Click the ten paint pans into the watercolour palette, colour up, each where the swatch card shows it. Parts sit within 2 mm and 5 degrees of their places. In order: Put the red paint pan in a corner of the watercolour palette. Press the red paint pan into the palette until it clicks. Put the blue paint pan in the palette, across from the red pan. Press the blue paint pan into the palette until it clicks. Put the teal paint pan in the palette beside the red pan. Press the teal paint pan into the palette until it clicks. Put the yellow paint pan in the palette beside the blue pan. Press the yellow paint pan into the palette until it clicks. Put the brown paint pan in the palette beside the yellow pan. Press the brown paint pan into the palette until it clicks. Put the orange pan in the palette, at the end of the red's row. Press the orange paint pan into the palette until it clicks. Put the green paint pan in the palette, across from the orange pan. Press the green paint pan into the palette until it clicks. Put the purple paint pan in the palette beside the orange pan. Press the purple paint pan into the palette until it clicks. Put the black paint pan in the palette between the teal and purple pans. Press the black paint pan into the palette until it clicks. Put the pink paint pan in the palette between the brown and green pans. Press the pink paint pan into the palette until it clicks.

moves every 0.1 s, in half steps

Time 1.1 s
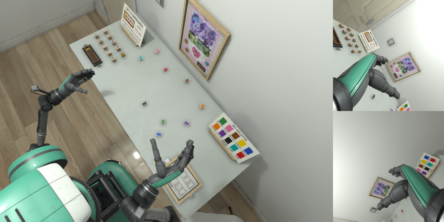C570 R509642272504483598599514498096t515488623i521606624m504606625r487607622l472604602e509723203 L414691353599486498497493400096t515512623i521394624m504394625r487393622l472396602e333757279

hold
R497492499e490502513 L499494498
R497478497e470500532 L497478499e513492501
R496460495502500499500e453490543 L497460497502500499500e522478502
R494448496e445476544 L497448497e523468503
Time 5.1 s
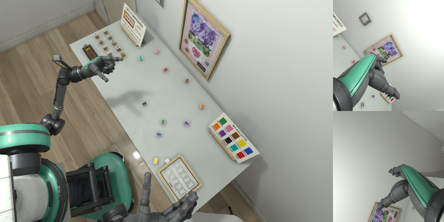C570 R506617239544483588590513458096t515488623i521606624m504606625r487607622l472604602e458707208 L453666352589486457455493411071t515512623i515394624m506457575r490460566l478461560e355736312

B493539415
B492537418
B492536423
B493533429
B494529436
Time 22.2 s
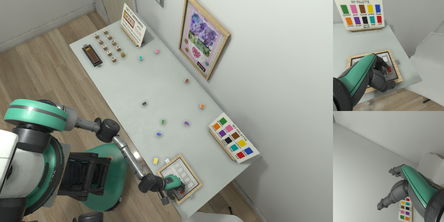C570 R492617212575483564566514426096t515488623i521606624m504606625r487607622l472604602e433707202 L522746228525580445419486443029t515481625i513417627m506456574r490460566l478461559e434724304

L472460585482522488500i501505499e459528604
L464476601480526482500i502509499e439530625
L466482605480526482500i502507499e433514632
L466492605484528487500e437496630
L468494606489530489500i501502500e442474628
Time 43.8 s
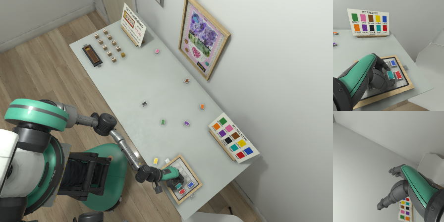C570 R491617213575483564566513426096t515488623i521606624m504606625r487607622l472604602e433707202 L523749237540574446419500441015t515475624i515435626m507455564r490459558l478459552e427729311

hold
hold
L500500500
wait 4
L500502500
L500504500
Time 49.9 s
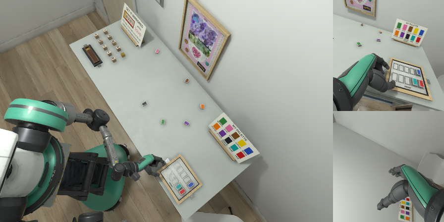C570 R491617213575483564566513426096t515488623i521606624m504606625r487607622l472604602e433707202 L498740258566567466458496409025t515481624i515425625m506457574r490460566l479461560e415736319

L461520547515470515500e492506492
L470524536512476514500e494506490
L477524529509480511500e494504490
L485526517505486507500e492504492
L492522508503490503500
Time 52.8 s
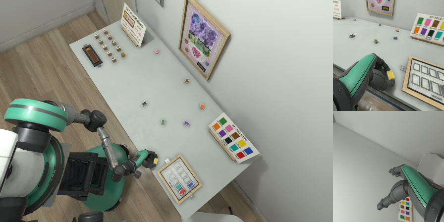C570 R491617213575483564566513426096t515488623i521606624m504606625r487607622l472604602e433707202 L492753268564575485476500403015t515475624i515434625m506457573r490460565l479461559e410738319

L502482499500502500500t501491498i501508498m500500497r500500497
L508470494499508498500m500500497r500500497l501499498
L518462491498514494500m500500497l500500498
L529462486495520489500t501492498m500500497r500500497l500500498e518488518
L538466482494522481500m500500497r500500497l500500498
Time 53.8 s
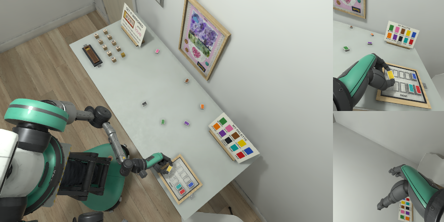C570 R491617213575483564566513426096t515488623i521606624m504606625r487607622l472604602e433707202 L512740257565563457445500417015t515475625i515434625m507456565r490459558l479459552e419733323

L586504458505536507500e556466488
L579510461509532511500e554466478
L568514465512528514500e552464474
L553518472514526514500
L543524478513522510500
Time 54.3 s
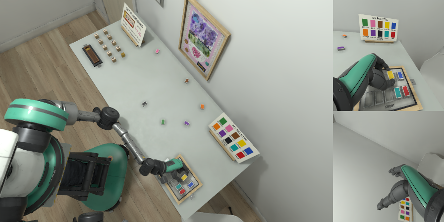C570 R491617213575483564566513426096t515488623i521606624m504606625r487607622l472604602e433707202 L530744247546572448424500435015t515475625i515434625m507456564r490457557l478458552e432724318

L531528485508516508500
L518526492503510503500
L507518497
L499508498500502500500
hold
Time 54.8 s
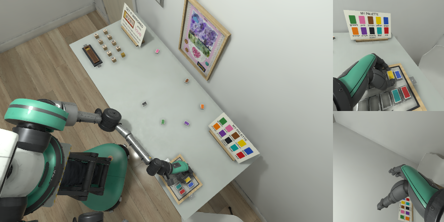C570 R491617213575483564566513426096t515488623i521606624m504606625r487607622l472604602e433707202 L535749245539575447419500441015t515475625i515434625m507456564r490457557l478458552e435722315

hold
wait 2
L500502500
L498504501500502500500
L498508501
L498510501
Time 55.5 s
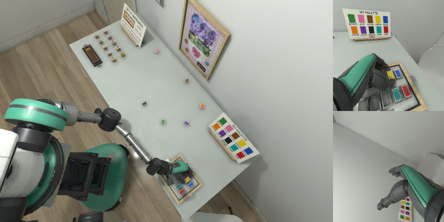C570 R491617213575483564566513426096t515488623i521606624m504606625r487607622l472604602e433707202 L534750245538575446419500442015t515475625i515434625m507456564r490457557l478458552e434722316

L500512500
L500508500
L500504500
hold
hold
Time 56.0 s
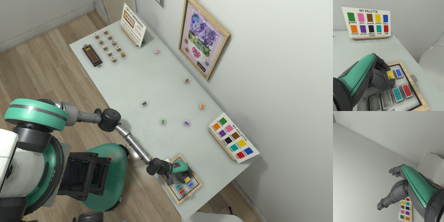C570 R491617213575483564566513426096t515488623i521606624m504606625r487607622l472604602e433707202 L534752245538575446419500442014t515475625i515434625m507456564r490457557l478458552e434723316

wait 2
Lt500496499i500504499
Lt499500500i500501500
Lt500501500i500499500
Lt500502500i500498500
Lt500502500i500498500
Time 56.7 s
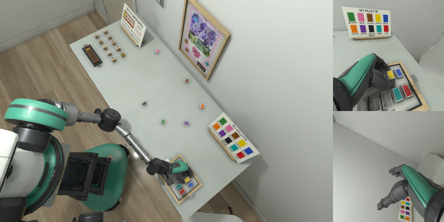C570 R491617213575483564566513426096t515488623i521606624m504606625r487607622l472604602e433707202 L534752245538575446419500442018t515477625i515432625m507456564r490457557l478458552e434723316

Lt500503500i500497500
Lt500505500i500494500m500501504r500501502l500501502
Lm500500506r500500504l500500503
Lm500500506r500501504l501502505
Lm500500505l500501503
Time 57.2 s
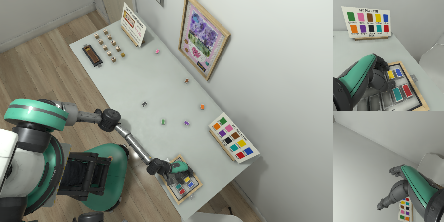C570 R491617213575483564566513426096t515488623i521606624m504606625r487607622l472604602e433707202 L534752245538575446419500442025t515482625i515426625m507456571r490458561l479460556e434723316

Lr500500502
Lm499500502r500500502l500500502
L497494499t500499500r500500502
L497482499m500500501r500500502
L497472499r500500502
L497468499499500503500l501501501
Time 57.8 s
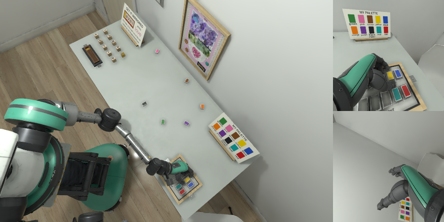C570 R491617213575483564566513426096t515488623i521606624m504606625r487607622l472604602e433707202 L534749245538575446419500442025t515481625i515425625m506457574r490459565l478460559e434723316

L491476495496500506500r500501501
L481482486492500512500r500501501
L475492482489500515500
L476500484489500515500
L484512492490500513500
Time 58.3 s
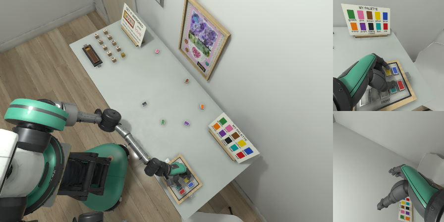C570 R491617213575483564566513426096t515488623i521606624m504606625r487607622l472604602e433707202 L529745242531575441419488442025t515481625i515425625m506457574r490460566l479461560e434723315

L495520498e499500503
L501528502
L503532501
L500538500
L497544499i499496501
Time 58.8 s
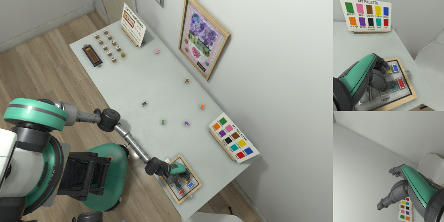C570 R491617213575483564566513426096t515488623i521606624m504606625r487607622l472604602e433707202 L529748242531573439419486443023t515481625i517430625m506456574r490460566l479461560e434723315

L499546498i498494501
Li497492501
Li495491502
Li495489502
Li495488502
L496540495i495487502
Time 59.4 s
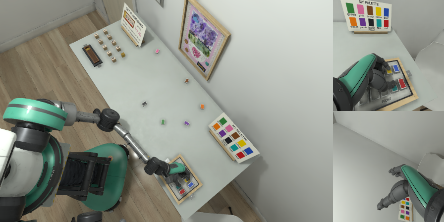C570 R490617213575483564566513426096t515488623i521606624m504606625r487607622l472604602e433707202 L529749242532572439419488442022t515481625i517431624m506456574r490460566l479461560e433724315

L498526496i494486502
L499510498i493486502
L502488514i493486501
L504470535500496506500i494487500
L506464573498492501500i496490499e497492549
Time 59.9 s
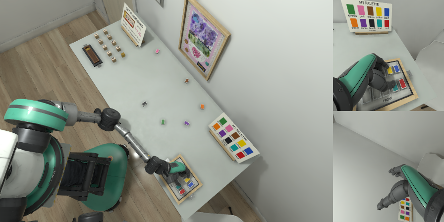C570 R492617212575483564566514426096t515488623i521606624m504606625r487607622l472604602e433707202 L529746244530574440420485442029t515481625i512417627m506456574r490460566l479461560e434723317

L505464595496492495500i501504499e483494570
L504476613492490490500i502509499e468500580
L504482613490490487500i502509500e459502580
L504492615490488487500e454500577
L506494614491488489500i501502500
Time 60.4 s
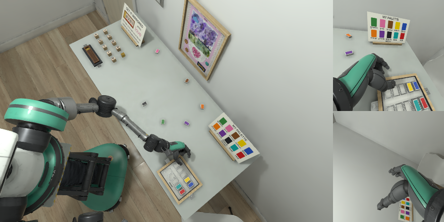C570 R491617213575483564566513426096t515488623i521606624m504606625r487607622l472604602e433707202 L531740271541567439424488436025t515481625i514424626m506456574r490460566l479461560e426723336

L506494614492490490500
L504494615494490492500
L506496614499490492500e464478560
L505498612500490496500
L506498614503492497500
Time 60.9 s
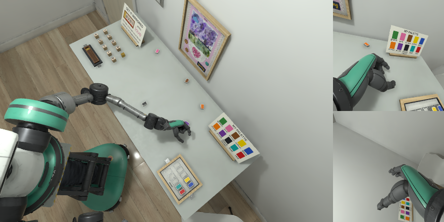C570 R491617213575483564566513426096t515488623i521606624m504606625r487607622l472604602e433707202 L533739297551562440429490430025t515481625i515425626m506456574r490460566l479461560e416718352

L506498614504492498500
L506500614504490498500
L505500612504490498500e479466539
L507502612504490500500
L508502614504492500500
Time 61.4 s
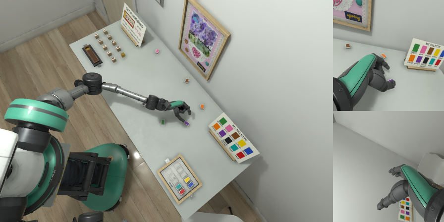C570 R491617213575483564566513426096t515488623i521606624m504606625r487607622l472604602e433707202 L535739329556563446435493424025t515481625i515425626m506456574r490460566l479461560e410710362

L508504614508492503500
L507502612509492505500
L507502612510490509500
L507504612513490510500
L507508612514490514500
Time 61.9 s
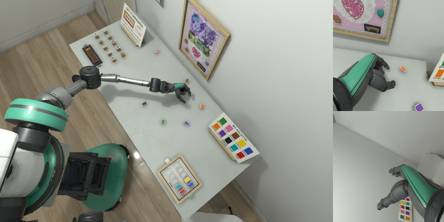C570 R491617213575483564566513426096t515488623i521606624m504606625r487607622l472604602e433707202 L537740358556570456441496419025t515481625i515425626m506456574r490460566l479461560e410704366

L508510609514492514500e523478499
L508512607514492514500
L508512603514492512500
L505518586510492509500
L505518569506494504500
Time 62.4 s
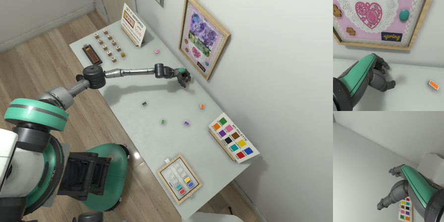C570 R491617213575483564566513426096t515488623i521606624m504606625r487607622l472604602e433707202 L539744385551580467447499415025t515481625i515425626m506456574r490460566l479461560e417700364

L503520544503494503500
L502516525503496501500
L500510511
hold
hold
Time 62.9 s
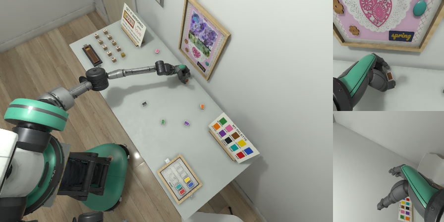C570 R491617213575483564566513426096t515488623i521606624m504606625r487607622l472604602e433707202 L539747392551581470449500414025t515481625i515425626m506456574r490460566l479461560e420701362

hold
hold
L501504502
L502510506
L502518506
L502520504
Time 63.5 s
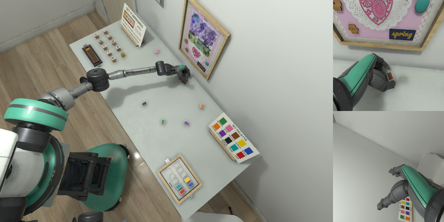C570 R491617213575483564566513426096t515488623i521606624m504606625r487607622l472604602e433707202 L539749392551581470449500414025t515481625i515425626m506456574r490460566l479461560e421701361

L501520502
L500514500
L498508501
hold
L500500500
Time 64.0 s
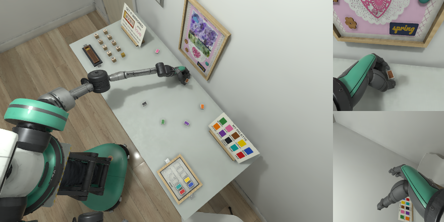C570 R491617213575483564566513426096t515488623i521606624m504606625r487607622l472604602e433707202 L539752393551581470449500414025t515481625i515425626m506456574r490460566l479461560e422702360

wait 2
L500500500t500495500i500505500
L500502500
Lt500495500i500506500
Lt500495500i500506500
Lt500495500i500506500
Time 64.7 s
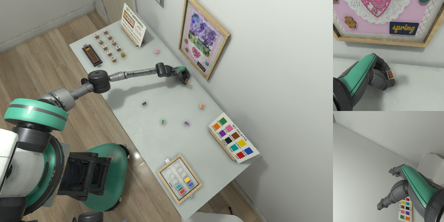C570 R491617213575483564566513426096t515488623i521606624m504606625r487607622l472604602e433707202 L540753393551581470449500414016t515475625i515431626m506456574r490460566l479461560e422702359

Lt500499500i500502500
Lt500495498i500505498m500500499r500500499l500500499
Lt501492498i501508498m500500497r500500497l500500497
Ll501500497
L498494496t500492498m500500497r500500497
L499484492m500500497r500500497l501499497
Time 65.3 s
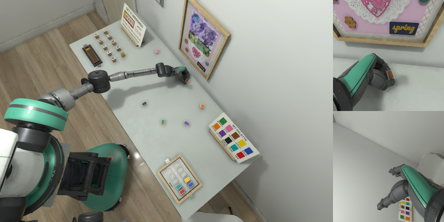C570 R491617213575483564566513426096t515488623i521606624m504606625r487607622l472604602e433707202 L539752392551581470449500414014t515474624i515433626m507456571r490460563l479461557e422702360

L497472477500502500500i501508498m500500497
L494466455499504498500m500500497r500500497l500500498
L492468430498506496500m500500497l500499498
L489472410494508492500e461496527
L488476397490510487500m500499498r500499499
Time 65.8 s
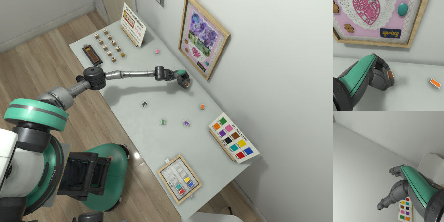C570 R491617213575483564566513426096t515488623i521606624m504606625r487607622l472604602e433707202 L538745379552579467446501416014t515474624i515433625m507456566r490460559l479460553e415702365

L485482390487510484500
L486486387486510482500
L486490387487510484500t502492498r499499499l500499499
L486492387491510489500
L487494386492510492500
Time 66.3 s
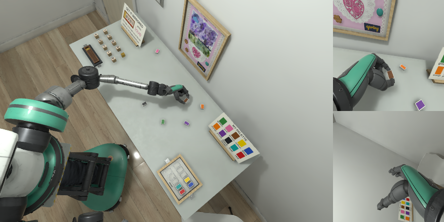C570 R491617213575483564566513426096t515488623i521606624m504606625r487607622l472604602e433707202 L535742350559568456439500420014t516474624i515433625m507455565r490458558l479459552e407706366

L487494386496510495500e500526485
L487496386497512497500t500492499e508524482
L487496386499512498500e512528476
L489496385500510500500e515532468
L489498385500510500500e520534464
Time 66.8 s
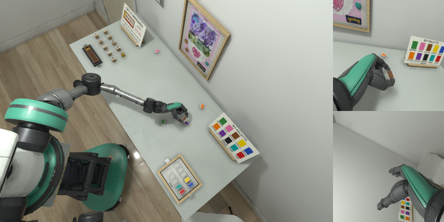C570 R491617213575483564566513426096t515488623i521606624m504606625r487607622l472604602e433707202 L531741321556565449433500426014t515474625i515433625m507455565r490458558l479459552e409714360

L489498385500510500500e523532460
L489502385501510502500
L491500385503510503500
L494502386505510507500
L493502384508510510500e545518440
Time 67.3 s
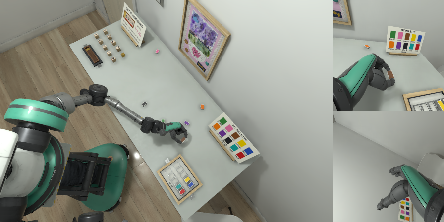C570 R491617213575483564566513426096t515488623i521606624m504606625r487607622l472604602e433707202 L529741292550568446427500432014t515474625i515433625m507455565r490458558l479459552e416722348

L495504383511510511500e550512434
L497506384514510512500e552508427
L500508385516510513500e553506420
L502512389515510511500e551500418
L505518403512508508500e540498425
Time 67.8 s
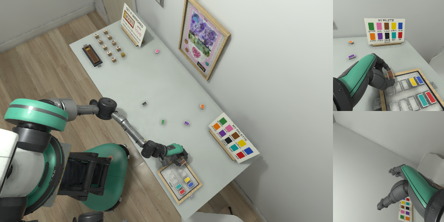C570 R491617213575483564566513426096t515488623i521606624m504606625r487607622l472604602e433707202 L528743263539578451421500439014t515474625i515433625m507455565r490458558l479459552e429724329

L508522421507506506500e528496437
L508526447503504503500
L507524471
L504518490
L502508499
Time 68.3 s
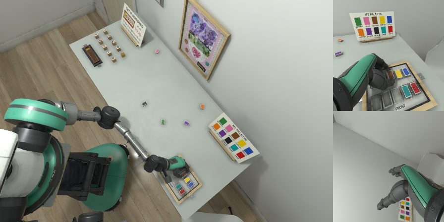C570 R491617213575483564566513426096t515488623i521606624m504606625r487607622l472604602e433707202 L530749251535581453419500441014t515474625i515433625m507455565r490458558l479459552e433723319

hold
hold
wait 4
L499502498
L501504497
L501508497
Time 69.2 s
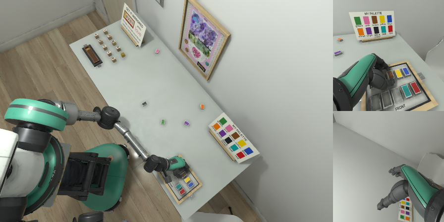C570 R491617213575483564566513426096t515488623i521606624m504606625r487607622l472604602e433707202 L530750251535581452419500441014t515474625i515433625m507455565r490458558l479459552e432724319

L499510498
L497510499
L499508498
L500504500500502500500
hold
